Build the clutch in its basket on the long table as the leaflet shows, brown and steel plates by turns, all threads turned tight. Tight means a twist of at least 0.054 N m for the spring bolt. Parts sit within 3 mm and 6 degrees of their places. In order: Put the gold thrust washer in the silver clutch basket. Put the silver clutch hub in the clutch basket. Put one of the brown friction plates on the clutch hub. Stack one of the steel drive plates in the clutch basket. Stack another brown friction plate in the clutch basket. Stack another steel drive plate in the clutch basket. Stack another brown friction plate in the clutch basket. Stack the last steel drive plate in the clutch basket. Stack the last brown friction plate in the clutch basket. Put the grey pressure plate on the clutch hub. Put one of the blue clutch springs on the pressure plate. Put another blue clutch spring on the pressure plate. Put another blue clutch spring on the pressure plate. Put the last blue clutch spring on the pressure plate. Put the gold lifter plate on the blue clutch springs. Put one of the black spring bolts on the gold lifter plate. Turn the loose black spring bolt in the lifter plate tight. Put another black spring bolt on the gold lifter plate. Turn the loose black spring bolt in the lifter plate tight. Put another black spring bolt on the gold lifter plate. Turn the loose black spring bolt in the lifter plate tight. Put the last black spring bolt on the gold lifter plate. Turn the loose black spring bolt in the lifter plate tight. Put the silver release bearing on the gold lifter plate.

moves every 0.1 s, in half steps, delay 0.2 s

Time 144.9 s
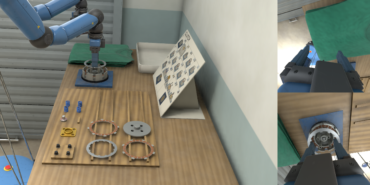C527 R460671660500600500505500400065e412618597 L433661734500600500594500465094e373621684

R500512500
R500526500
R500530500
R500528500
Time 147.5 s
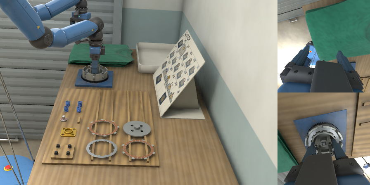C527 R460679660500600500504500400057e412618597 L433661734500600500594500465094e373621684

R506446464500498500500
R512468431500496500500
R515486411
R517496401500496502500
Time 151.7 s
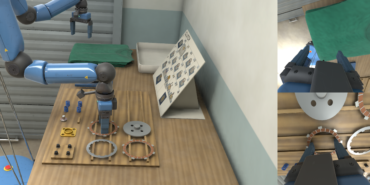C527 R481688544500600500518500402067e402631554 L433661734500600500594500465094e373621684

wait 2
R500486500
R498472506
R494466534
R489466565500502500500
R484472585500504500500
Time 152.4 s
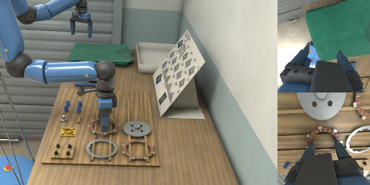C527 R481684546500600500518500402067e401631555 L433661734500600500594500465094e373621684

R481480595500504500500
R483484599
R483486597502504500500
R481486597
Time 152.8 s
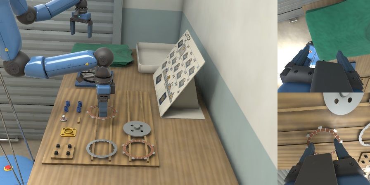C527 R477679565500600499516499401067e398632559 L433661734500600500594500465094e373621684

R481486597502504500500
R483486599
R483486599500504500500
R483486599
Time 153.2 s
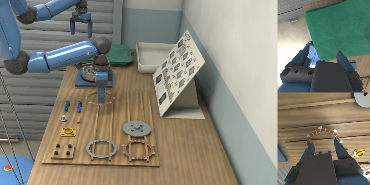C527 R473675590500600500513500401067e399631563 L433661734500600500594500465094e373621684

R483486597502502500500
R483486597502504500500
R483486597
R483484599502502500500
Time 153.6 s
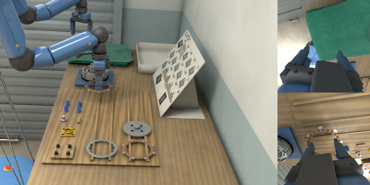C527 R469672612500600500510499401067e402630570 L433661734500600500594500465094e373621684

R483484599502504500500
R483486597
R483486597500504502500
R483486597
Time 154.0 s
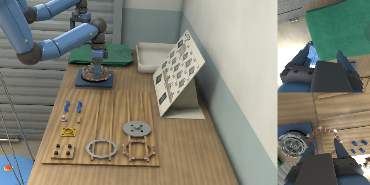C527 R466669631500600500508500400067e407626581 L433661734500600500594500465094e373621684

R483488595502502500500
R484498585502502500500
R486508571502502500500
R492516542
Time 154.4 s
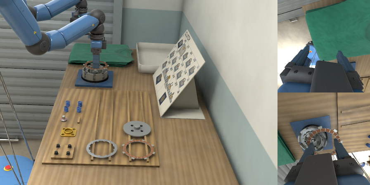C527 R461667655500600500505500400067e411619594 L433661734500600500594500465094e373621684

R497520512
hold
hold
hold
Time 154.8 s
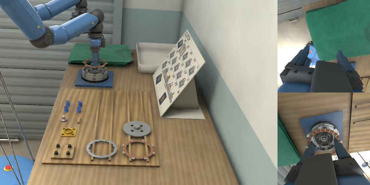C527 R460671660500600500505500400067e412618597 L433661734500600500594500465094e373621684

R500500500
R500502500
R500514500
R500526500500502500500
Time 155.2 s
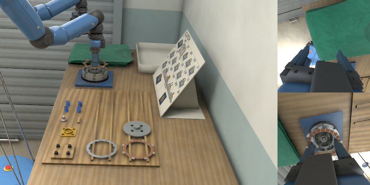C527 R460671660500600500505500400067e412618597 L433661734500600500594500465094e373621684

R500528500
R500526500
R498522500
R498514500
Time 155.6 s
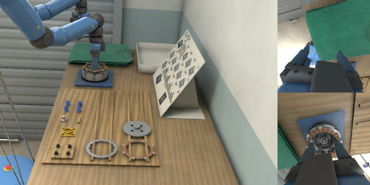C527 R461677660500600500504500400067e412618597 L433661734500600500594500465094e373621684

R500508500
R500504500
R500502498
hold
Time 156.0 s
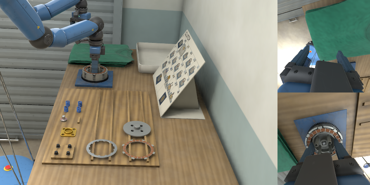C527 R460679660500600500504500400067e412618597 L433661734500600500594500465094e373621684

hold
hold
R500498500500500500490
hold
hold
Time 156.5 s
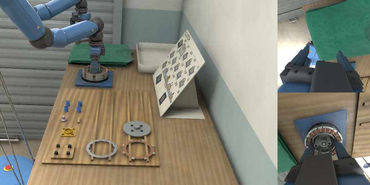C527 R461680660500600500504500400067e412618597 L433661734500600500594500465094e373621684

hold
hold
hold
R498466500
R500438494
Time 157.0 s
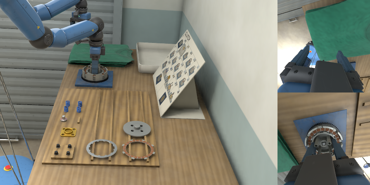C527 R461680660500600500504500400057e412618597 L433661734500600500594500465094e373621684

R506446462
R510468424498502500500
R513486403
R516496393500504500500
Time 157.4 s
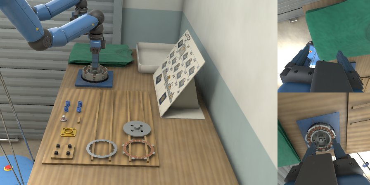C527 R462668649500600500503500400057e410621591 L433661734500600500594500465094e373621684

R516504391
R516508393498504500500
R516508395
R514508395500502500500
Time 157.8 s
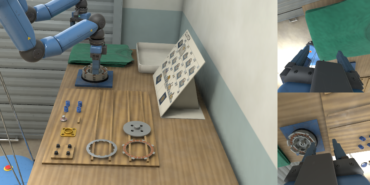C527 R465669628500600500501500400057e406627577 L433661733500600500594500465094e373621684

R516508393500504500500
R516508393
R516508393498502500500
R516508395498504500500
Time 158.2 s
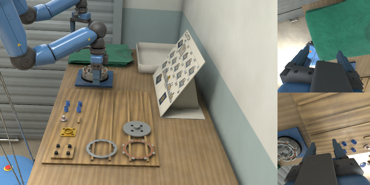C527 R469671601500600501499501400057e400631567 L433661734500600500594500465094e373621684

R516508395498504500500
R516508395498504500500
R516508395
R518508395498502500500
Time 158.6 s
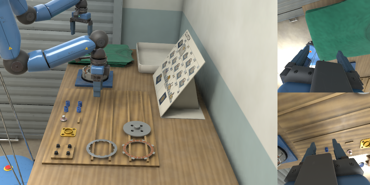C527 R472673578500600501496501400057e397632561 L433661734500600500594500465094e373621684

R518506395498504500500
R518506395
R518508393500502500500
R518508393500504500500
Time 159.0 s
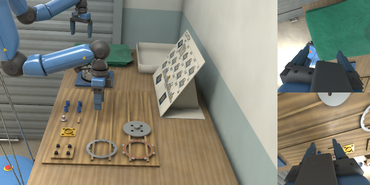C527 R476674554500600501494500400057e397632557 L433661734500600500594500465094e373621684

R518506393
R518506395498504500500
R516508395
R516510395498504498500
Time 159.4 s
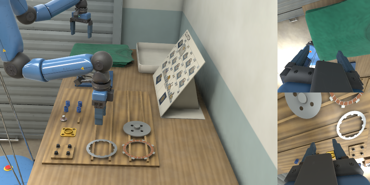C527 R479676531499600501491501400057e403631551 L433661734500600500594500465094e373621684

R515518407
R512526425498502500500
R508528456
R505524486
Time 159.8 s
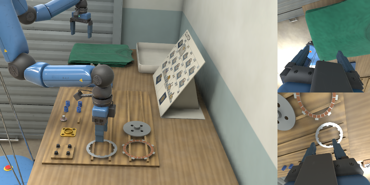C527 R482680513500600501489501401057e409628544 L433661734500600500594500465094e373621684

R500514500
hold
hold
hold
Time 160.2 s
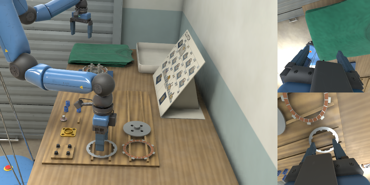C527 R482683511500600500489500401057e409628544 L433661734500600500594500465094e373621684

R502512500
R502524500
R500522500
R500514500
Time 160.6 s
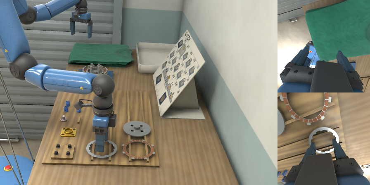C527 R482686511500600500489500401057e409628544 L433661734500600500594500465094e373621684

hold
hold
hold
R500500500500500500510
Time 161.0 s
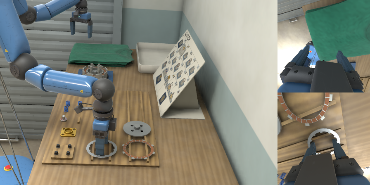C527 R482688511500600500489500401057e409628544 L433661734500600500594500465094e373621684

hold
hold
hold
hold
hold
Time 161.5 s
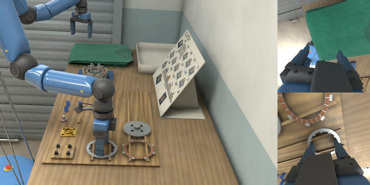C527 R482688511500600500489500401065e409628544 L433661734500600500594500465094e373621684

R500484500
R498472506
R494466538
R488468573500498500500
R485474595500496500500
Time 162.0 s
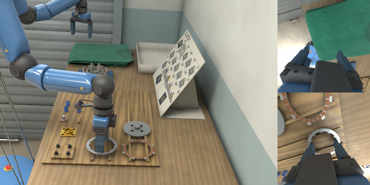C527 R482682517500600500489500401065e408628545 L433661733500600500594500465094e373621684

R485482603
R484486605500496500500
R484490605
R484490605502498500500
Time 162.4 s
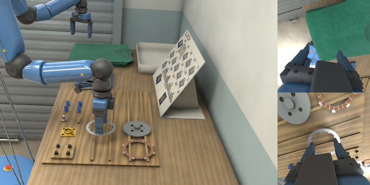C527 R479679537500600499492499400065e401631553 L433661734500600500594500465094e373621684

R484488605502496500500
R482488605
R484488605502498500500
R484488607502496500500
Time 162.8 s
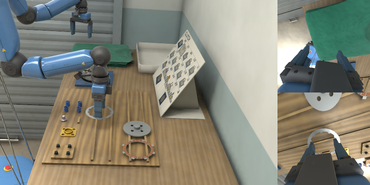C527 R475676560500600499494499400065e396632557 L433661734500600500594500465094e373621684

R484490607
R484488605502496500500
R486488605
R486488607500498500500
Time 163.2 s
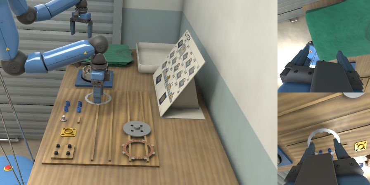C527 R471673587501600500497500400065e396632561 L433661734500600500594500465094e373621684

R484488607500496502500
R484488607
R484488607502498500500
R486486607502496500500
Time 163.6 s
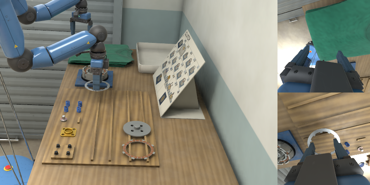C527 R468671611500600499499499400065e401630568 L433661734500600500594500465094e373621684

R486486605502496500500
R484488605502496500500
R484488605
R484488607502498500500
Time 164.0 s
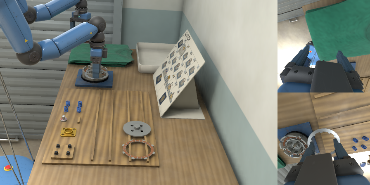C527 R465669631500600499502499400065e406627579 L433661734500600500594500465094e373621684

R485490603502496500500
R485500593
R488510579500498500500
R494518544
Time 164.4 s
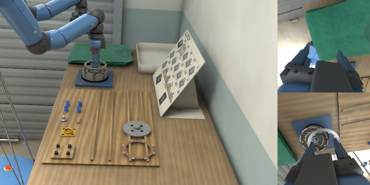C527 R461667654500600500504500400065e411620593 L433661734500600500594500465094e373621684

R499518512
R500512498
hold
hold
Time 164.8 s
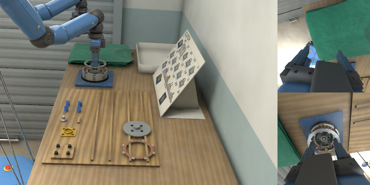C527 R460671660500600499504499400065e412617597 L433661734500600500594500465094e373621684

hold
R500512500
R500526500
R500530500
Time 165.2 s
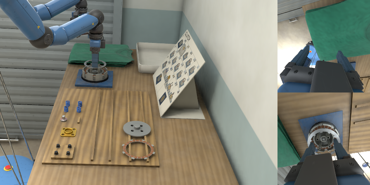C527 R461673660500600500504500400065e412618597 L433661734500600500594500465094e373621684

R500528500
R500522500
R498514498
R500506500
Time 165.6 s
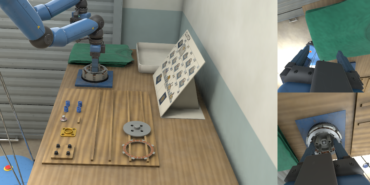C527 R461679660500600500504500400065e412618597 L433661734500600500594500465094e373621684

R500504500
hold
hold
hold
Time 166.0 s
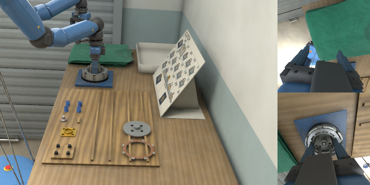C527 R461680660500600500504500400065e412618597 L433661734500600500594500465094e373621684

R500500500500500500492
hold
hold
hold
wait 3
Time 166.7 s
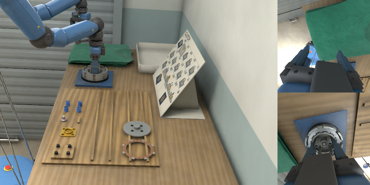C527 R461680660500600500504500400057e412618597 L433661734500600500594500465094e373621684

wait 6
R498496498
R498494498
R498498500
R500502500
R500502500
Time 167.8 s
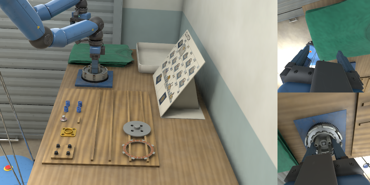C527 R460679660500600500504500400057e412618597 L433661734500600500594500465094e373621684

hold
hold
R500500500500500500508
hold
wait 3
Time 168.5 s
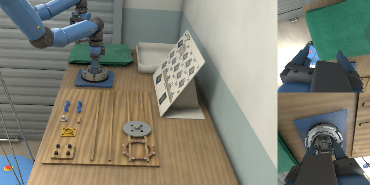C527 R460680660500600500504500400059e412618597 L433661734500600500594500465094e373621684

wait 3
R498500500500500500493
hold
hold
R500498500
hold
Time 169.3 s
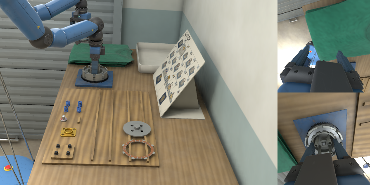C527 R460680660500600500504500400058e412618597 L433661734500600500594500465094e373621684

hold
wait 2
R500466500
R502438494
R512446465
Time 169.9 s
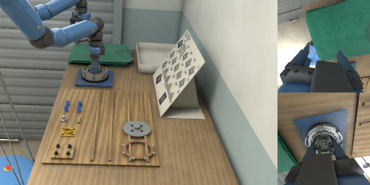C527 R460679660500600499504499400058e412618597 L433661734500600500594500465094e373621684

R524468431500504500500
R533486410
R535496404500504500500
R537502402500504500500
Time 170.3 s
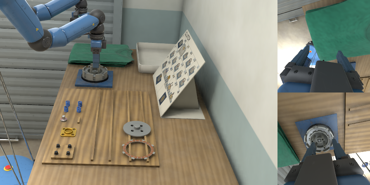C527 R465668647500600500503500400058e411622589 L433661734500600500594500465094e373621684

R537506402500504500500
R535508404498504500500
R535506404498504500500
R535506404498504500500
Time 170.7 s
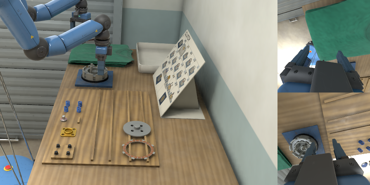C527 R472669628500600501500501400058e410626578 L433661734500600500594500465094e373621684

R535506404500504500500
R535506402500504500500
R537506404498504500500
R537506404498504500500
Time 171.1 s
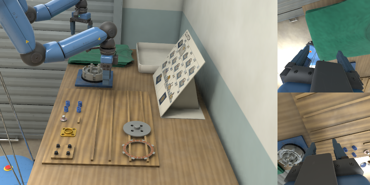C527 R481671603500600501496501400058e410627570 L433661734500600500594500465094e373621684

R535506404498504498500
R535506404498504498500
R535506404500504500500
R537506404500504500500
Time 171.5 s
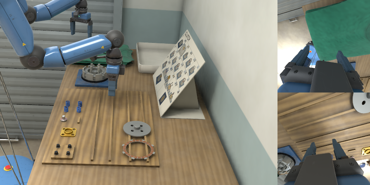C527 R489672582500600500493500400058e412627564 L433661734500600500594500465094e373621684

R537506404498504500500
R535506404498504500500
R537506402500504500500
R535506402500504500500
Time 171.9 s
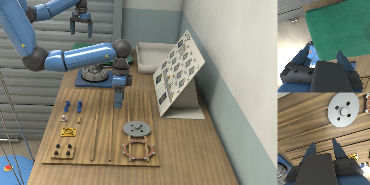C527 R496674563500600500491500400058e418625558 L433661734500600500594500465094e373621684

R535504404498504498500
R535504404498504498500
R535506404500504500500
R537508404500504500500
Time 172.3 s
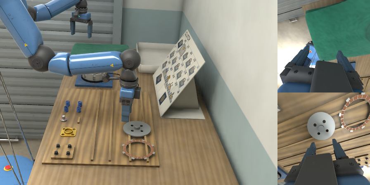C527 R504675541500600500488500401058e426621550 L433661734500600500594500465094e373621684

R537508406498504500500
R530516415498504500500
R524524431
R514526463500502498500
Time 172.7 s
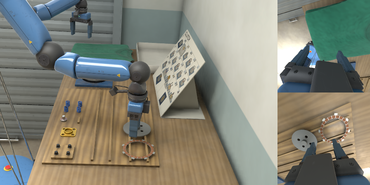C527 R512677520499600500485500401058e437612540 L433661734500600500594500465094e373621684

R505522490
R500514502
R498504502498500500500
hold
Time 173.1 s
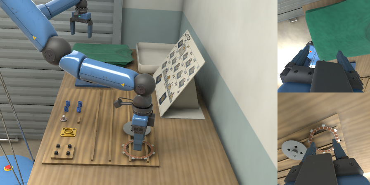C527 R515683513500600501483501401058e440608537 L433661734500600500594500465094e373621684

hold
R500514500
R500526500
R500522500
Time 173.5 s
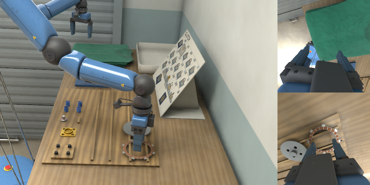C527 R515684513500600500483500401058e441608537 L433661734500600500594500465094e373621684

R502514500
hold
hold
R498500500
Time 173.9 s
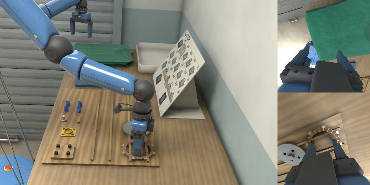C527 R515688513500600500483500401058e442606536 L433661734500600500594500465094e373621684

hold
hold
hold
R500498500500500500513
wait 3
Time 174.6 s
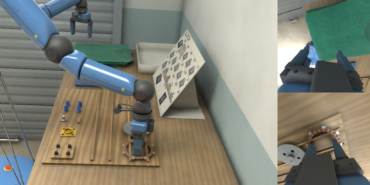C527 R515688513500600500483500401058e442607536 L433661734500600500594500465094e373621684

hold
hold
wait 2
R500486500
R498472506
